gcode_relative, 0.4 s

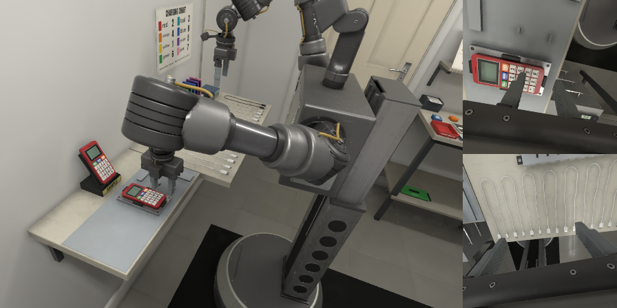R 423 -178 276, 0 0 -100, 0 -100 0, 110. L 466 255 62, 0 0 -100, -99 10 0, 45. Base. Camera 208 790 645, 10 -80 -59, -97 -22 14

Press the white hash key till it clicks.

T2 G91 G1 X19.6 Y-0.8 Z75.0 A-0.1 B0.0 C0.1 S109.9
